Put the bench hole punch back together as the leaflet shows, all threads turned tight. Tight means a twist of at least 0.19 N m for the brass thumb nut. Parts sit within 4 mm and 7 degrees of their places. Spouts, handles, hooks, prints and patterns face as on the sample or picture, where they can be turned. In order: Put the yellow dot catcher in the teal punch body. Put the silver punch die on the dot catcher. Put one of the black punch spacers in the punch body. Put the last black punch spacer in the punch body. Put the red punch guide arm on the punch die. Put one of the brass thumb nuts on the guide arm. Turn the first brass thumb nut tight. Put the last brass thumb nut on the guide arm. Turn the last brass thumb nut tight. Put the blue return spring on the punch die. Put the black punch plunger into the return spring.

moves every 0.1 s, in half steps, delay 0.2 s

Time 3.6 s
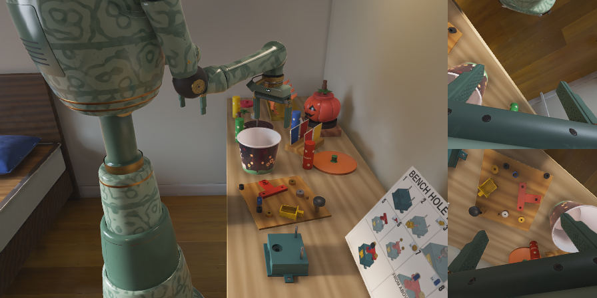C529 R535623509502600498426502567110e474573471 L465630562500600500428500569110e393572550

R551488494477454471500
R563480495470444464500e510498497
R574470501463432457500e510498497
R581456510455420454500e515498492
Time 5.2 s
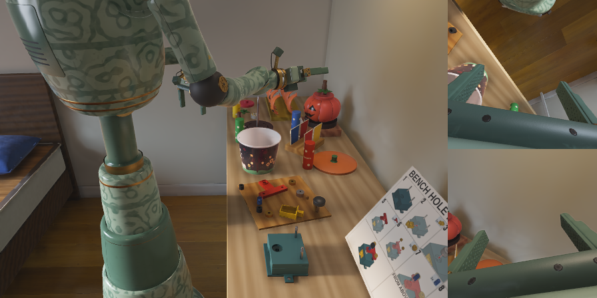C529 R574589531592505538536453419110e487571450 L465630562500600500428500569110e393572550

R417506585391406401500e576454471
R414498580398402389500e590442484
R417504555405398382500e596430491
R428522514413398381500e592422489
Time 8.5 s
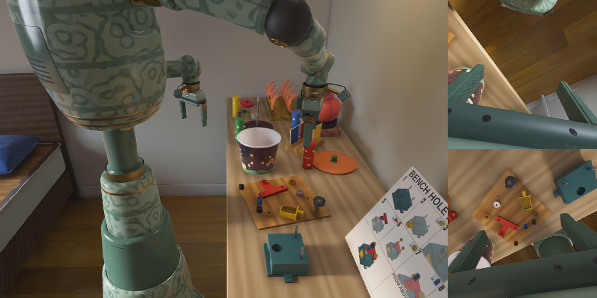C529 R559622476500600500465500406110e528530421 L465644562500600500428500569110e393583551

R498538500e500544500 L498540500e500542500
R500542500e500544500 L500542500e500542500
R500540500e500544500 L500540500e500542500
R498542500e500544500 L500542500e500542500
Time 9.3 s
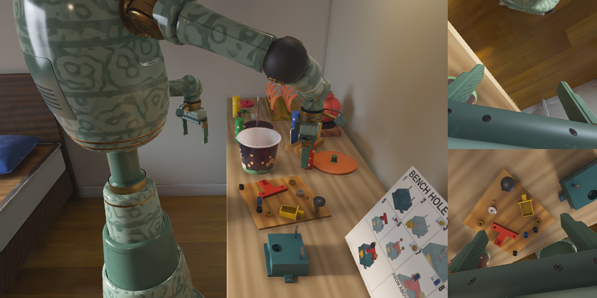C529 R558639476500600500465500406110e527549421 L465661562500600500428500569110e393601551

R500542500e500544500 L500542500e500542500
R500540500e500542500 L498540500e500542500
R498536500e500540500 L498536500e500542500
R498538500e502542500 L498538500e500542500
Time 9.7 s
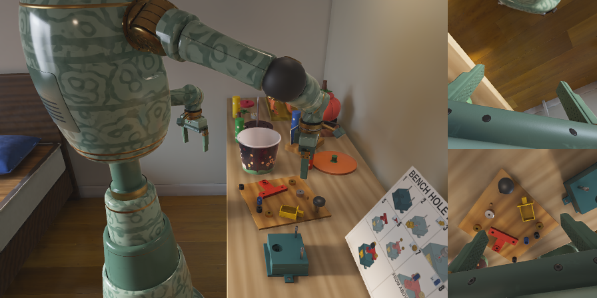C529 R559649476500600500465500406110e527558421 L465671562500600500428500569110e393611551

R500538500e502540500 L500538500e500542500
R500540500e502542500 L500540500e502542502
R498540500e502542500 L500540500e500544502
R498542500e500544500 L500542500e500544500
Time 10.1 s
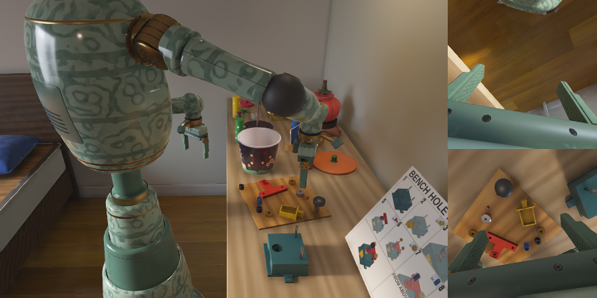C529 R559657476500600500465500406110e527567420 L465679562500600500428500569110e393619551

R500542500e500544500 L500542500e500544500
R500538500e502542498 L500538500e500544500
R500530500e502538496 L500530500e500544500
R500520500e500528496 L498522500e500536498
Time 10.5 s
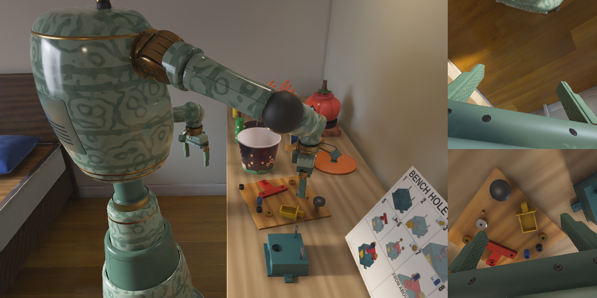C529 R559666476500600500465500406110e528576420 L465688562500600500428500569110e393629551

R498512498e500518498 L498512500e500520498
L500504500
hold
R500500502
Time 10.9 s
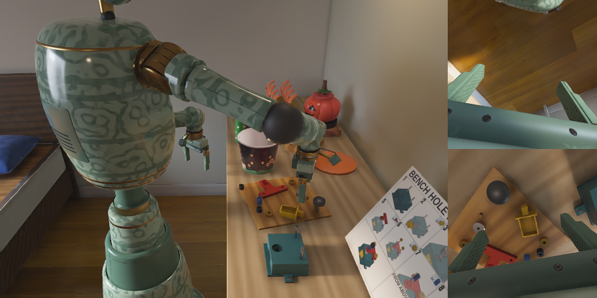C529 R559670476500600500465500406110e528582419 L465692562500600500428500569110e393636551

hold
R500500500
hold
Re493516495
Re485530492
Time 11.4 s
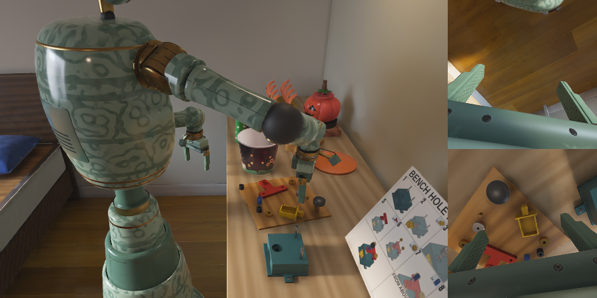C529 R559670476500600500465500406110e528582419 L465692562500600500428500569110e393636551

Re483536494
Re480538496
Re476542495
R498500498e474546497
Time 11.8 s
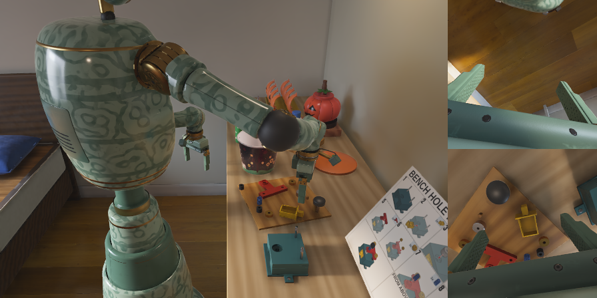C529 R559670476500600500466500406110e525587418 L465692562500600500428500569110e393636551

Re472552501
Re467556506
Re464560512
R500502498e461564520
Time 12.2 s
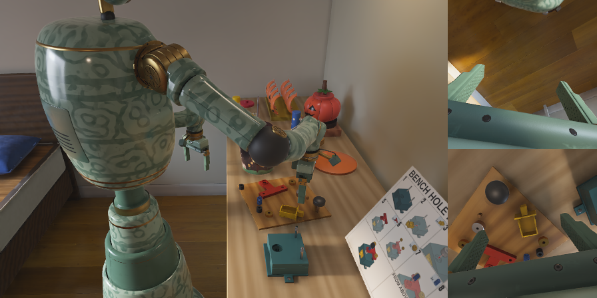C529 R559670476500600500466500406110e520597418 L465692562500600500428500569110e393636551

Re459566525
Re458566533
R498500500e464554534
R498500500e479528522
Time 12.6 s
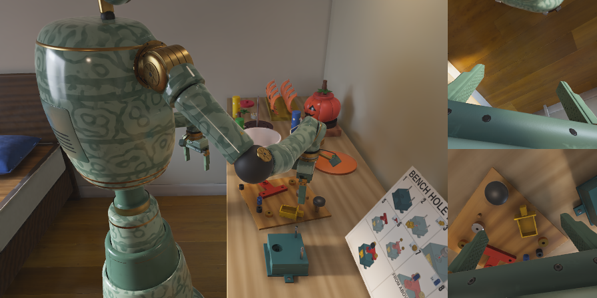C529 R559670476500600500466500406110e511610421 L465692562500600500428500569110e393636551

hold
hold
R498500502500500502460
R498504502498500502460
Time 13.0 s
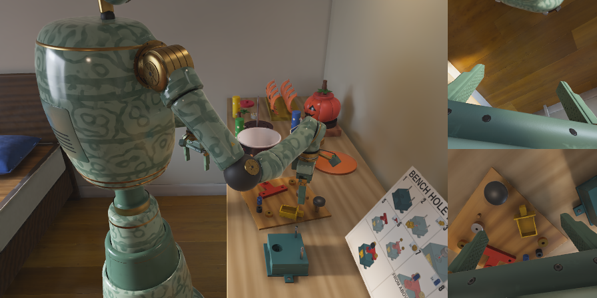C529 R559670475500600500466500406110e506617426 L465692562500600500428500569110e393636551

R496512500498500500460
R496530500500500500460
R498546500500500500465
R500554500
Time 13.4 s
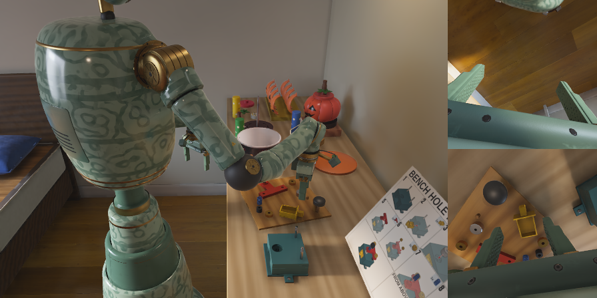C529 R558672476500600499466499406061e506618426 L465692562500600500428500569110e393636551

R500552502
R500536500
R498518500
R498508500
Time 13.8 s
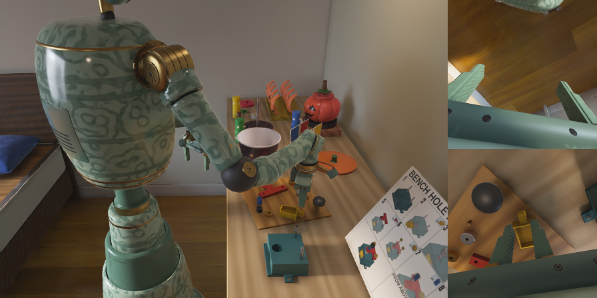C529 R558681476499600499466499406026e504621429 L465692562500600500428500569110e393636551

hold
hold
R500498500
hold
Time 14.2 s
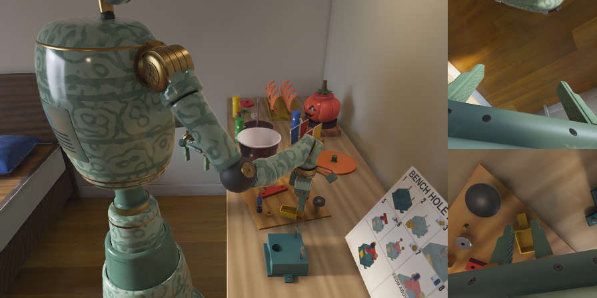C529 R558685476500600499466499406026e504621430 L465692562500600500428500569110e393636551

hold
R500498500
hold
R500498500
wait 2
R500502498
R500508498
R500520500e493510509
R500528502
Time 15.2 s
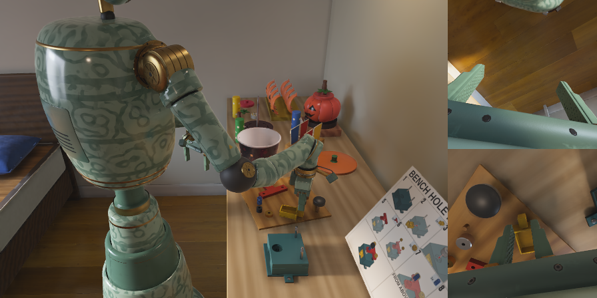C529 R558685475500600499466499406026e504621430 L465692562500600500428500569110e393636551

R498534500
R498532500
R498524500
R500512500
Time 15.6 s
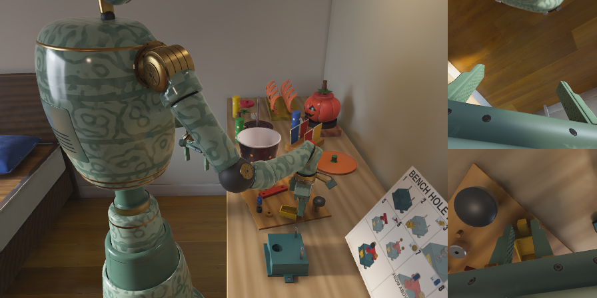C529 R558692475500600499466499406026e503623432 L465692562500600500428500569110e393636551

hold
hold
R498500500500500500484
hold
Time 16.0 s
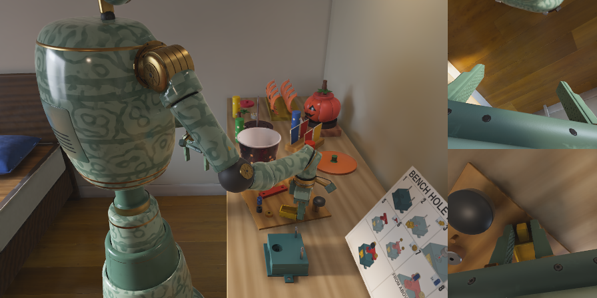C529 R558694475500600499466499406026e502624433 L465692562500600500428500569110e393636551

hold
hold
R500500500500500500497
R500500500500500500497
R500500500500500500506
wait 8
R500490500
R498476498500502500500
R491452493500512500500
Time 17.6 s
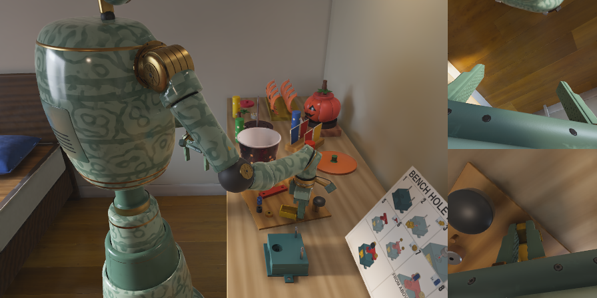C529 R558694475500600499466499406013e502624433 L465692562500600500428500569110e393636551

R482434484500528500500
R465442470500554500500e471496456
R447462457500578502500e451504452
R434482448500594502500e435508450
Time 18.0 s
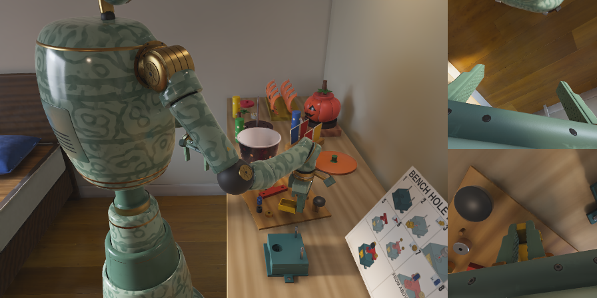C529 R556685474500600499457500410013e501622428 L465692562500600500428500569110e393636551

R432496446498600502500e427508455
R430500443498604502500e420508462
R430500443498604500500e413510470
R428502441498604500500e406508477
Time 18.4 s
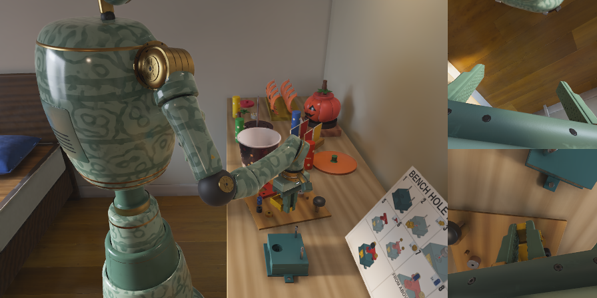C529 R544680464500600500411500454013e488623418 L465692562500600500428500569110e393636551

R430502443500602502500e403506487
R430500443500602502500e400504496
R430500443498602500500e397504504
R430502445498602500500e398500512
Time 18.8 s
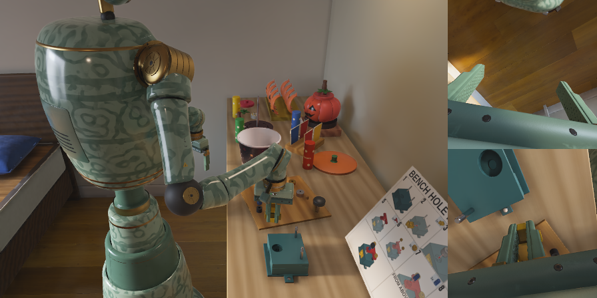C529 R529680452500600500404500528013e468625413 L465692562500600500428500569110e393636551

R430502445500602500500e401496521
R437500450500592502500e412494526
R446504459498576502500e428496530
R467516476498548500500
